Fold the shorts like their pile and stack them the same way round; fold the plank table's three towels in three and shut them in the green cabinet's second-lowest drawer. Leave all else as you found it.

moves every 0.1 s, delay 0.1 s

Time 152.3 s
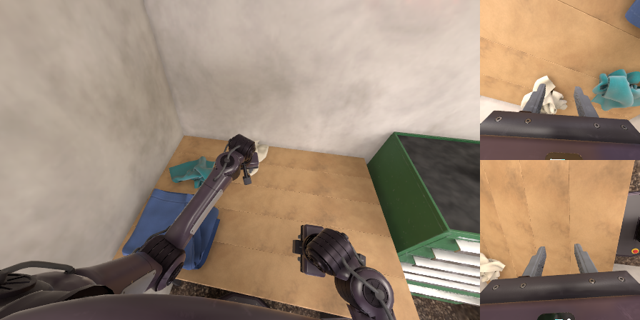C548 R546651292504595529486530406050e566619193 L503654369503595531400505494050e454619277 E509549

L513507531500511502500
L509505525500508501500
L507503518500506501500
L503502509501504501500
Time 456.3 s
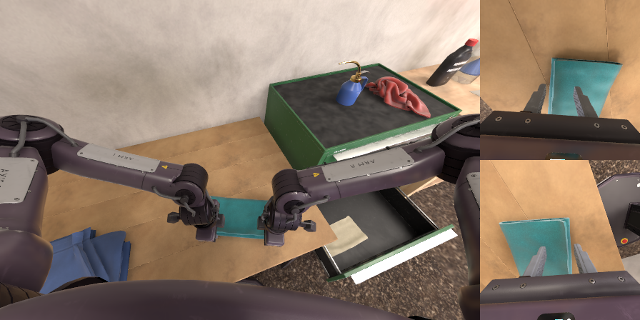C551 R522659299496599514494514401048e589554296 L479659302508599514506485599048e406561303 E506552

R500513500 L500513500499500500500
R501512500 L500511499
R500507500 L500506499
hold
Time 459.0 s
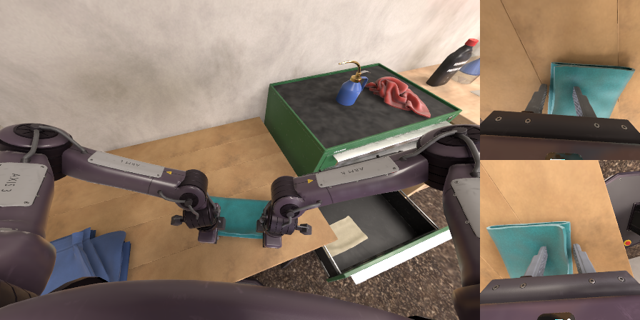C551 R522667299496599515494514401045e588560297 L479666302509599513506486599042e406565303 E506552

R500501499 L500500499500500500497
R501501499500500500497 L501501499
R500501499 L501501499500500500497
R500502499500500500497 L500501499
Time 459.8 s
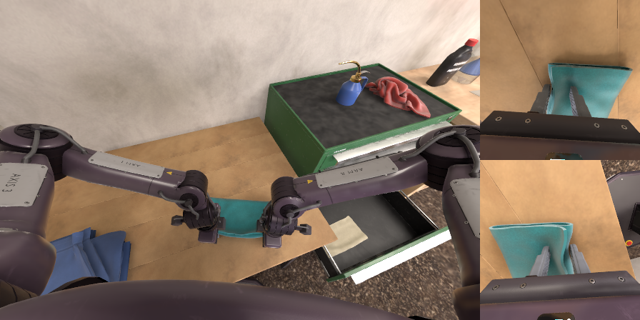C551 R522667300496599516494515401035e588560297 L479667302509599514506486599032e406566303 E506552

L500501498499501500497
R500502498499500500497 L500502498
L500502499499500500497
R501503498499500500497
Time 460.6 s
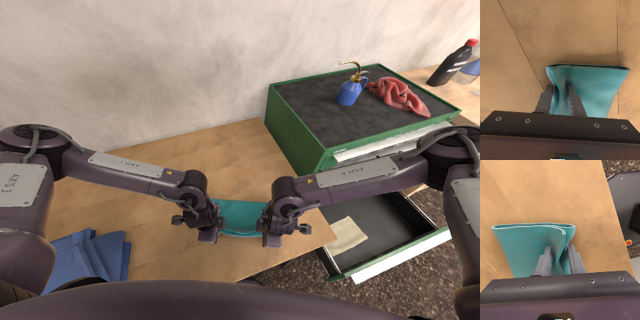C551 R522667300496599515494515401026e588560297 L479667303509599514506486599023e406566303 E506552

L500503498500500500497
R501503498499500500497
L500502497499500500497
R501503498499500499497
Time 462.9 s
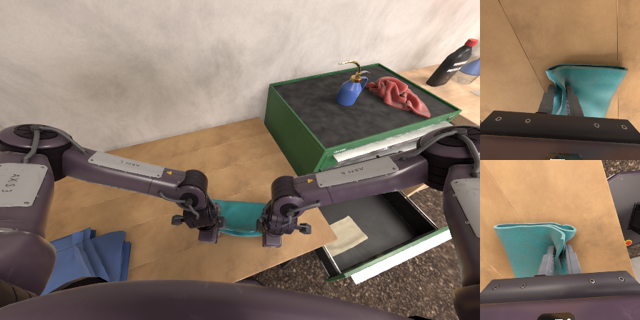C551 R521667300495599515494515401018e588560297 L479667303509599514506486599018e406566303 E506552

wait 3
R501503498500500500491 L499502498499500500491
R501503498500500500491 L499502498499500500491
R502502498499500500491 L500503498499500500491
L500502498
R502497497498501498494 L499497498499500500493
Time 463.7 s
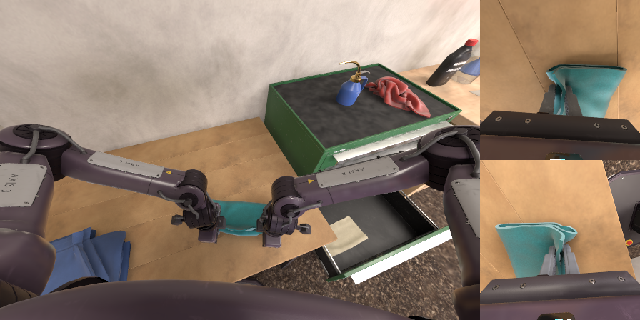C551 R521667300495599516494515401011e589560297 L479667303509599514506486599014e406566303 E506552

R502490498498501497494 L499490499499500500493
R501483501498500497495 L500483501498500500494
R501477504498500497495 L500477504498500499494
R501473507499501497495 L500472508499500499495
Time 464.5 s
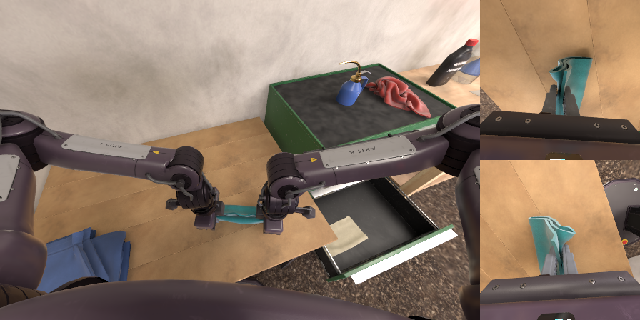C551 R522649305500599512494512401009e588549297 L480649308511599511506488599011e403556302 E506552

R503477523501500499500 L502477523
R503483524502500498500 L503483524502500500500
R505487525502500497500 L504487525
R508489526502500497500e493488501 L506489525502500499500
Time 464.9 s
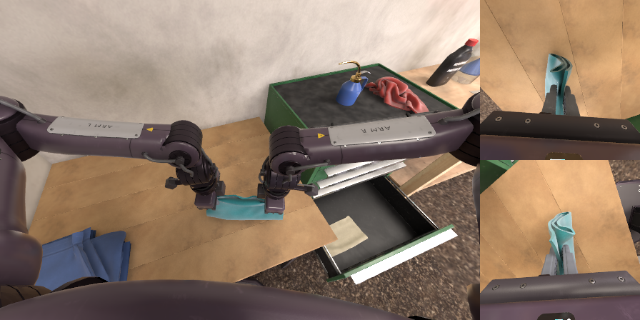C551 R523639316502599514494514401009e588543296 L480639318512598513506486599011e403550302 E506552

R510491525502501496500e491481501 L509490526502499499500
R513491526502501495500e491483501 L512491526502499499500
R516492527501500495500e493490501 L514492527502500499500
R519493528501500496500e497495500 L517493528502500499500
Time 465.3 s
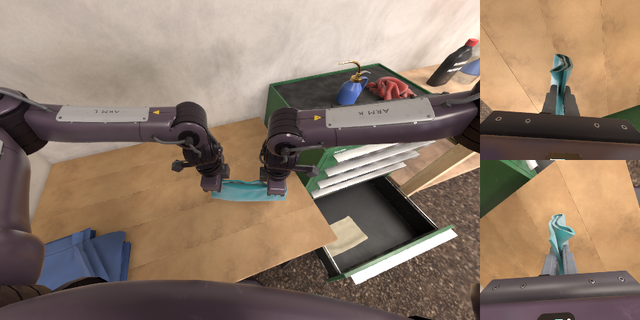C551 R527635328507598516494517402009e585536296 L484635330513598515505484599011e406548304 E506552

R521494529502501496500e498497500 L519493529502500499500
R523495530502501495500e496498501 L521494529503500499500
R523496530502500495500e495499502 L522496530
R522497527502500496500e495499502 L520497528502500499500
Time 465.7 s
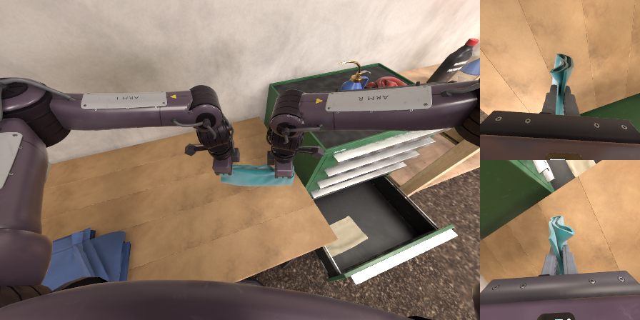C551 R535632341513598518494519402009e584534296 L492632343515597518505482598011e414547308 E506552

R520498524502500496500 L518498524502500499500
R516499519 L515499519
R512499514501500497500 L511499513
R507500507 L505499506
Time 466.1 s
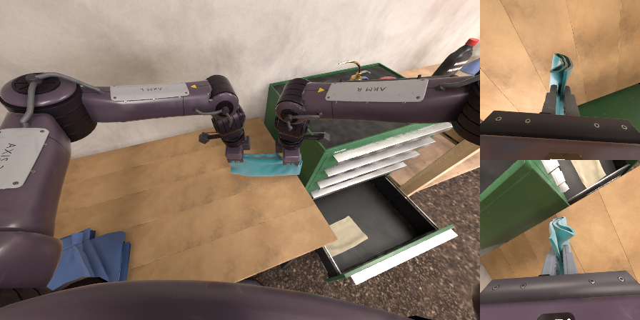C552 R543631352517597519495520402009e583533296 L500632354516597519505480598011e424547311 E506552

L501499501
hold
L499500499501499500500
hold
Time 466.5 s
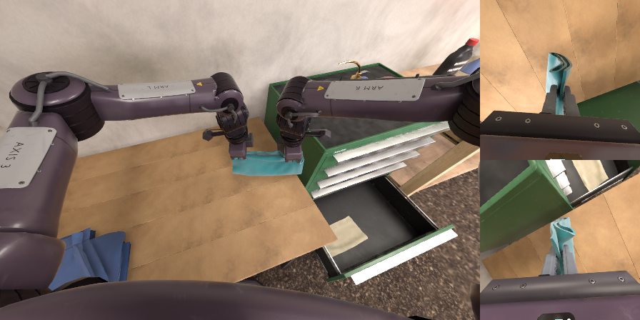C552 R544632354519596520496521402009e582534297 L502631356516597519505480598011e426547312 E506552

hold
hold
R501499499
hold
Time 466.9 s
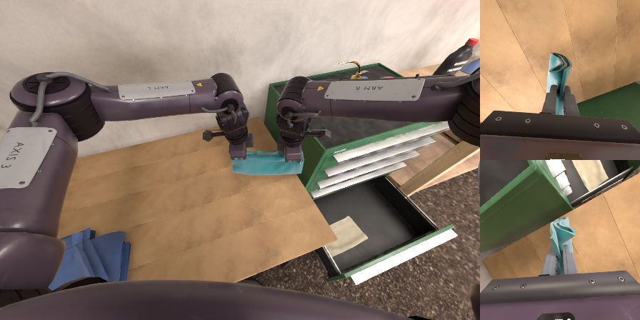C552 R544632354519596520495521402009e582534297 L502632356516597520504479598011e426547312 E506552

hold
hold
hold
B497497503
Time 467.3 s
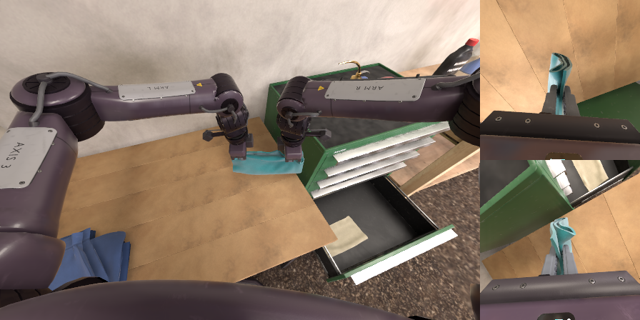C552 R544632354519596520495521402009e582534297 L502632356516597520504479598011e426547312 E506552

B491491509
B483483516
L501497496501500500500 B476475522
R503498495501500500500 B470468528
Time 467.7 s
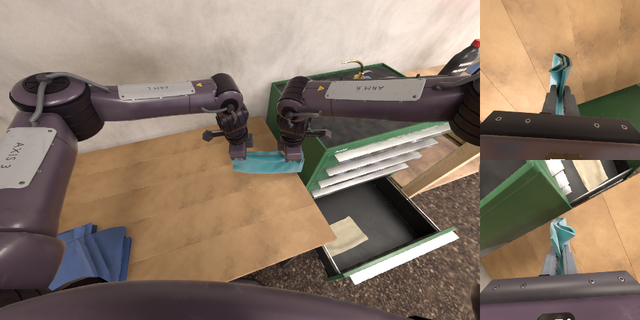C552 R545632353519596519495520402009e583534295 L502632355516597519504480598011e427547310 E506552

B465462533
B461457538
B458454541
B456452542
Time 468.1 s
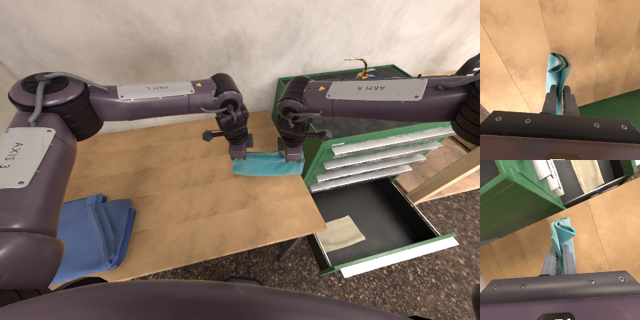C552 R545631354519596520495521402009e583534296 L502632356516597520504479598010e426547312 E506552

B456452542
B457453542
B459455541
B462459537
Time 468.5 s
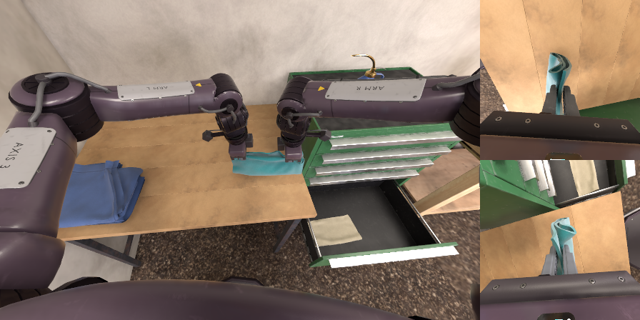C551 R544631354519596520495521402009e582534297 L502632357516597520504479598010e426548312 E506552

B466464533
B471469527
B477476522
B484484515
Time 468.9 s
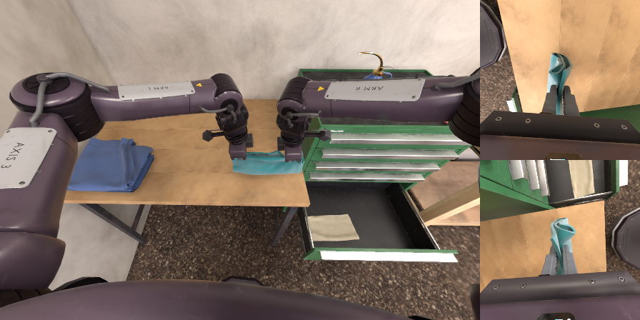C551 R544632355519596520495521402009e582534298 L502632357516597520504479598010e425548313 E506552

B492492508
B498497502
B501495500
B501489500
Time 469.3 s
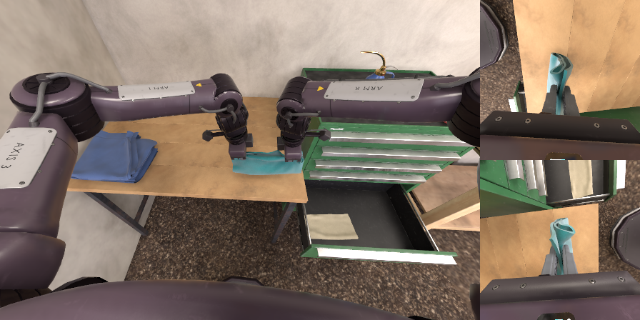C551 R544632355519596520495521402009e582534298 L502632357516597520504479598010e425548313 E506552

B501483500
B501477500
B501471500
B501467500
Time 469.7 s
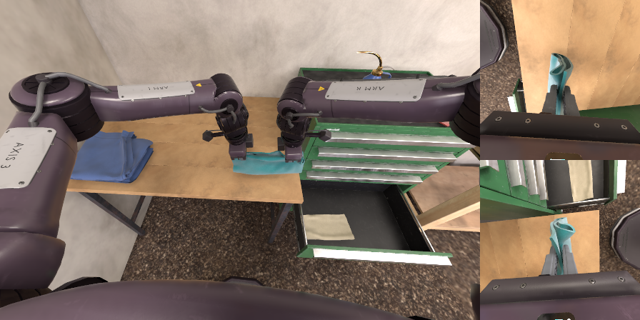C552 R545632354519596520495521402009e584534297 L502632356516597520504479598010e427547312 E506552

B501462500
B502457500
B502453501
B502450501
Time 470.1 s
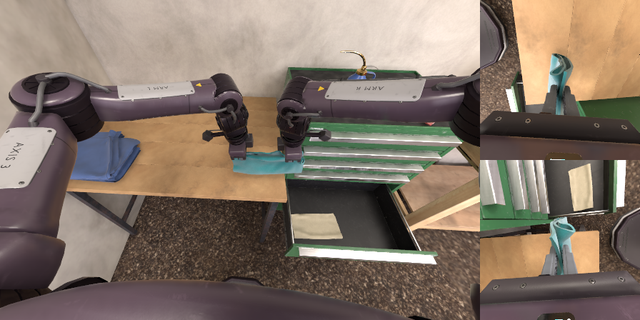C552 R545632354519596520495521402009e583534297 L502632356516597520504479598010e426547312 E506552

B503445500
B503442500
B503440500
B503437500
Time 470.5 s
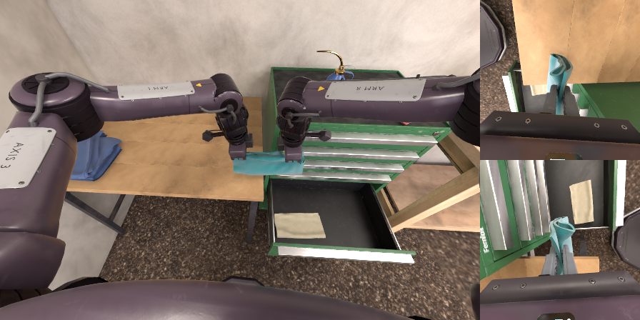C551 R545632354519596520495521402009e583534297 L502632356516597520504479598010e426547312 E506552

B503435501
B503434501
B503433500
R501499499 B503433500
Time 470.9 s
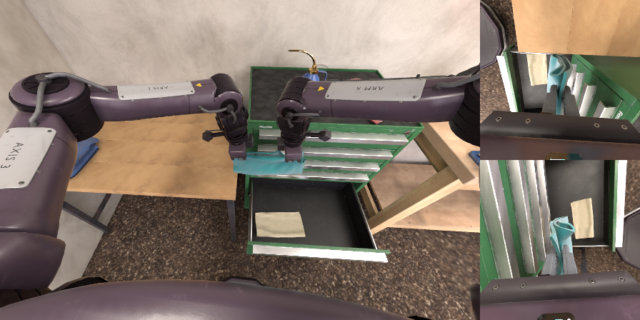C552 R544632354519596520495521402009e583534297 L502632356516597520504479598010e426547312 E506552

B503433500
B503434501
B503435501
B503437500
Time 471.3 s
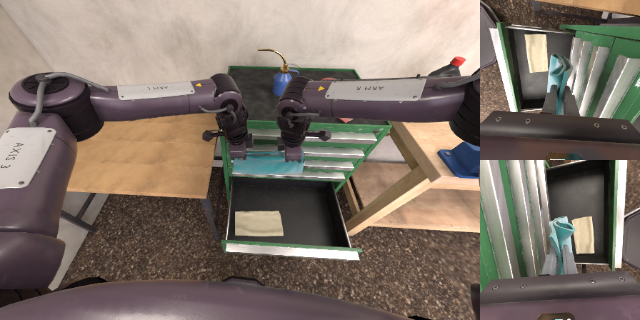C552 R544632354519596520495521402009e582534297 L502632356516597520504479598010e425547312 E506552

B502439500
B502441500
B503444501
B503448501
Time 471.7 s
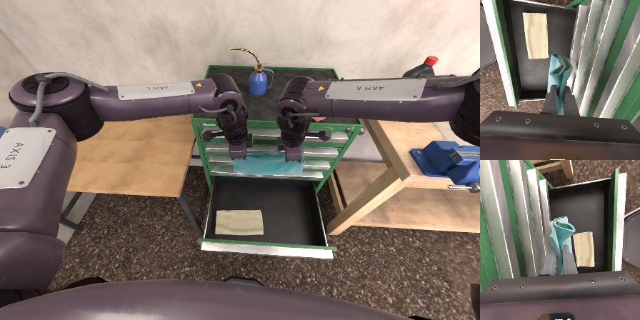C552 R544632354519596520495521402009e582534297 L502632356516597520504479598010e425547312 E506552

B502452500
B502456500
B502460500
B501465500
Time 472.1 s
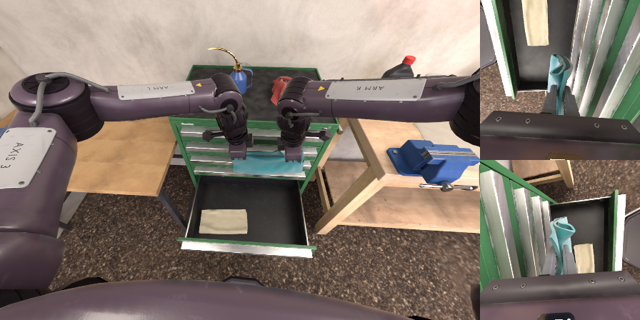C552 R544632354519596520495521402009e582534297 L502632356516597520504479598010e425547312 E506552

B501470500
B501475500
B501481501
B501487501
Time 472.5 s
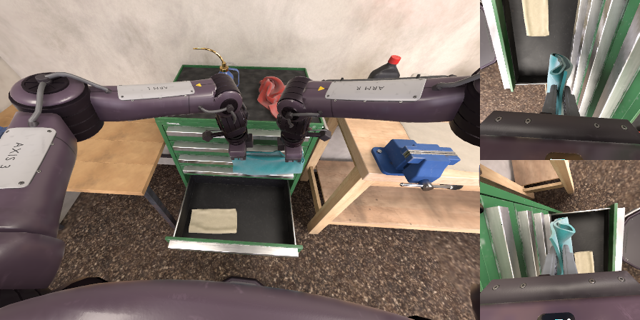C551 R544632354519596520495521402009e582534297 L502632356516597520504479598010e425547312 E506552

L497499499 B501493500
hold
hold
hold
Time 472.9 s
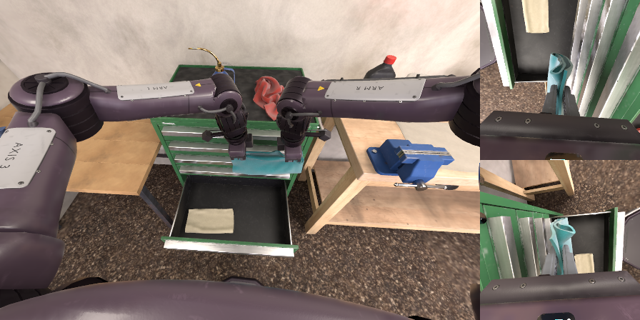C552 R544632354519596520495521402009e582534297 L501632356516597520504479598010e425547312 E506552

hold
hold
R501499499500500500500
hold
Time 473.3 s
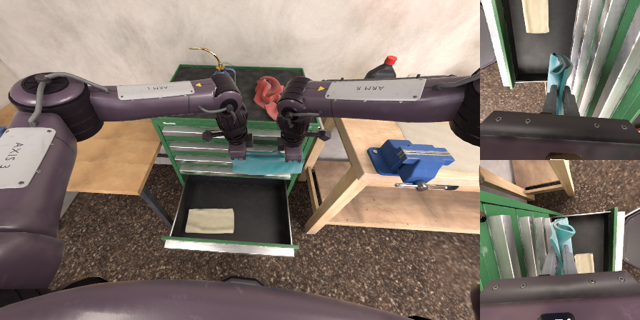C551 R544632354519596520495521402009e583534297 L502632356516597520504479598010e426547312 E506552

hold
hold
hold
R500500498
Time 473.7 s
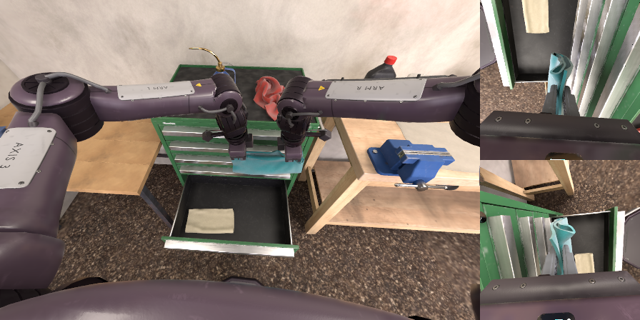C552 R544631354519596520495521402009e583534297 L502632356516597520504479598010e426547312 E506552

R500502499 L500502499
R500505499e497508501 L500505499e502507501
R500509499e498512501 L499509499e502511500
R500512499e498514501 L499511499e501514500
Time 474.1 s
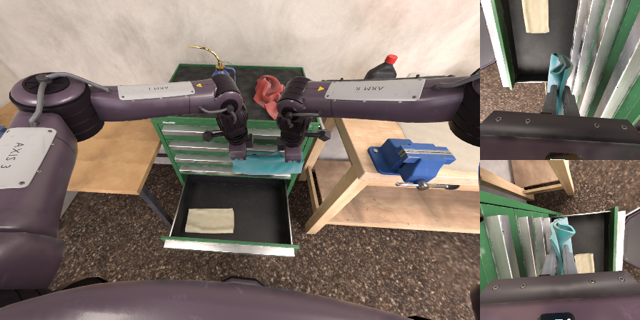C551 R544631354519596520495521402009e582533297 L502632356516597520504479598010e426546312 E506552

R500514499e498517501 L500514499e502517500
R500518498e498521501 L500519498e502521501
R501521499e498523501 L500521499e502522501
R501524499e498525502 L499523499e502524501
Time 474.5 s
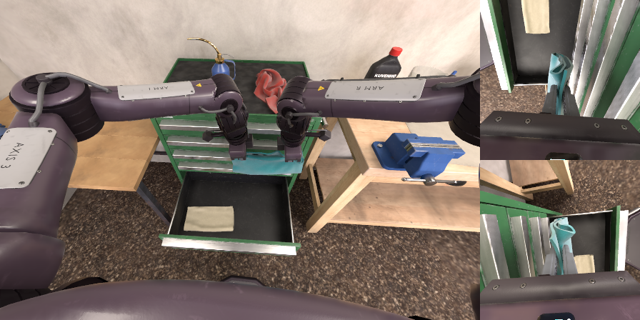C551 R544632354519596520495521402009e582533297 L502632356516597520504479598010e426546312 E506552

R500524499e497524502 L499524499e502523501
R500522499e497523502 L499522499e502522501
R500520499e498521501 L500519499e502521500
R500518498e498521501 L499518499e502521500
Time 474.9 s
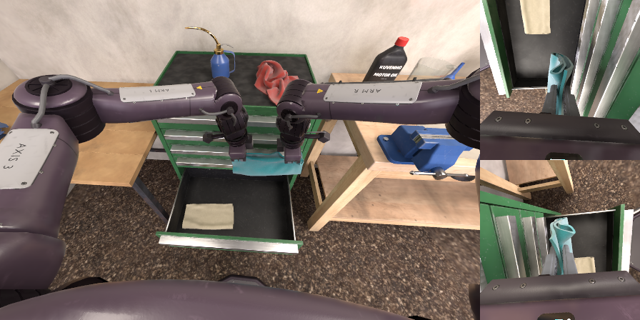C552 R544633354519596520495521402009e582534297 L502634356516597520504479598010e426547312 E506552

R500519498e498522501 L499519499e502521500
R500519499e498522501 L500519499e502522500
R501520499e498522501 L500520499e502522501
R501521499e498522501 L499521499e502522501
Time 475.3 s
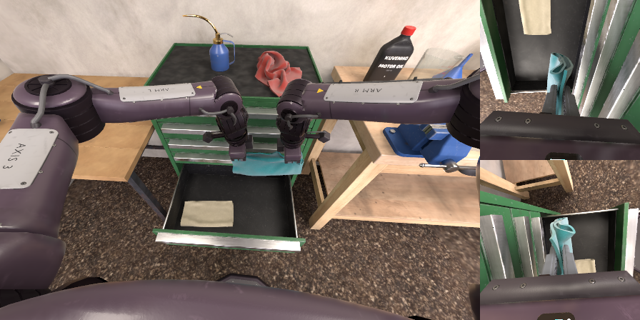C552 R544633354519596520495521402009e582534297 L502633356516597520504479598010e426547312 E506552

R500520499e498522501 L499519499e502521500
R500520499e498523501 L499520499e502522500
R500521499e498523501 L500521499e502523500
R500522499e498524501 L500522499e502524501
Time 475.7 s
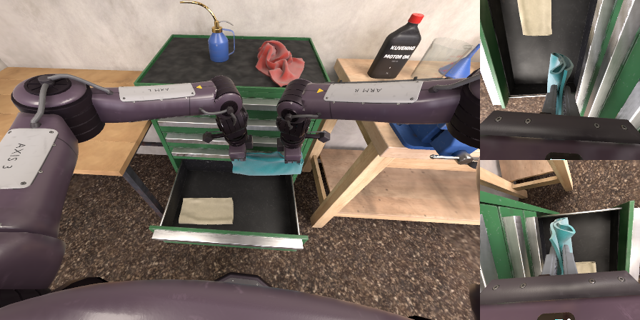C551 R544633354519596520495521402009e582533297 L502633356516597520504479598010e426547312 E506552

R500520499e498523501 L500520499e501522500
R500520499e498523501 L499520499e501522500
R500521499e498523501 L499521499e501523500
R500522499e498524501 L499522499e502524501
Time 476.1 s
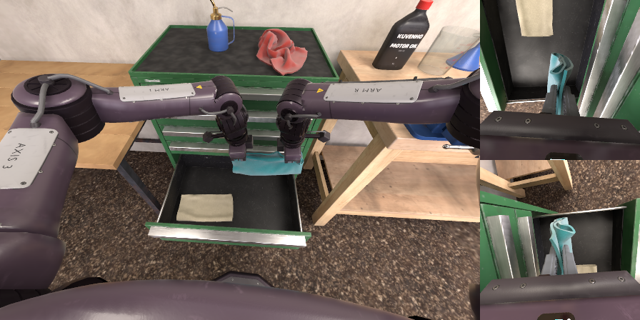C551 R544633354519596520495521402009e582533297 L502633356516597520504479598010e426547312 E506552

R501522499e498524501 L500522499e502523501
R501521499e498523501 L500521499e502523501
R500521499e498523501 L500520499e502523500
R500521499e498523501 L499520499e501522500
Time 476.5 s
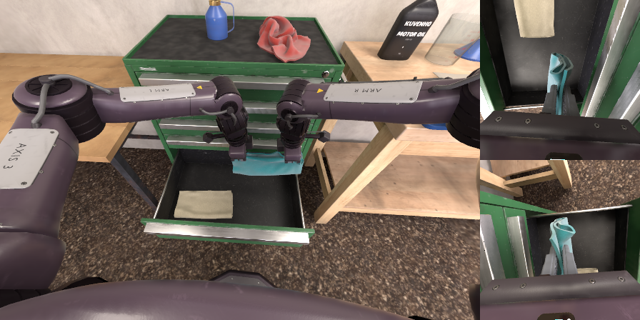C552 R544633354519596520495521402009e582534297 L502633356516597520504479598010e426547312 E506552

R500520499e498523501 L499520500e501522500
R500520499e499523501 L499521500e501523500
R501520499e498522501 L500520499e502522501
R501521499e498522501 L500520499e502521500
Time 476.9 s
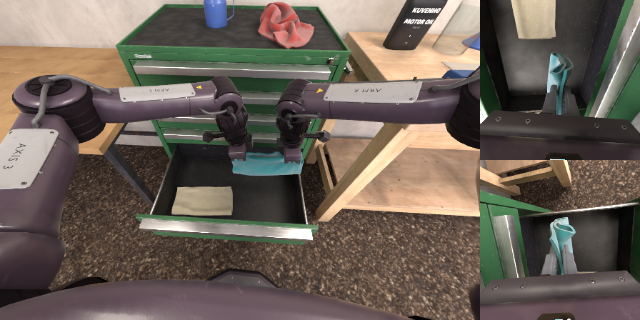C552 R544633354519596520495521402009e582534297 L502634357516597520504479598010e426547312 E506552

R500520499e498523501 L500520499e501522500
R500520499e498523501 L499520499e501523500
R500521499e498523501 L499521499e501523500
R500522499e498523501 L500521499e501523500
